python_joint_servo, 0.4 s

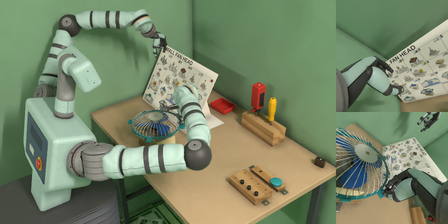R joints 97 65 -62 110 110 -68 27, 542 -73 146, 5 4 -100, 50 86 6, 5, tips 12 29 104, 21 47 106, 5 46 104. L joints 160 60 -130 84 -95 79 -140, 628 220 312, 0 0 -100, -94 -34 0, 28, tips 13 -11 104, 12 -68 105, 5 -37 62. Torso joints 129. Base. Camera -167 -1153 1006, 43 73 -54, 84 -54 -5
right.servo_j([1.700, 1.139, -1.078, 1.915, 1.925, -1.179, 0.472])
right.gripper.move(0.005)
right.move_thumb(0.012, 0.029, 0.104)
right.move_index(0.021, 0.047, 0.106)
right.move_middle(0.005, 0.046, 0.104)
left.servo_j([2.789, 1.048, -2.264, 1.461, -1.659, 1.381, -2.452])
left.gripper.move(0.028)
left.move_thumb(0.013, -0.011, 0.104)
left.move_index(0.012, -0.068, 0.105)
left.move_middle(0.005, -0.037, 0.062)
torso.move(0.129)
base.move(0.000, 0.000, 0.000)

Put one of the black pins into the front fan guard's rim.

right.servo_j([1.694, 1.126, -1.081, 1.871, 1.988, -1.196, 0.442])
right.gripper.move(0.000)
right.move_thumb(0.015, 0.041, 0.101)
right.move_index(0.018, 0.038, 0.102)
right.move_middle(0.005, 0.042, 0.102)
left.gripper.move(0.029)
left.move_thumb(0.012, -0.011, 0.104)
